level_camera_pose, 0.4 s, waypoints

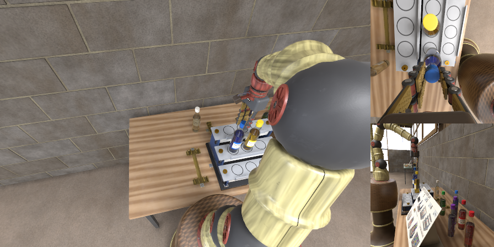R 262 579 476, -1 100 0, 32 0 -95, 27. Base. Camera 1716, 0 77 63, 100 0 0
R566645369499600500532500405027 B500500500

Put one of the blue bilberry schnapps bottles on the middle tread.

R568648372500600499528499404016
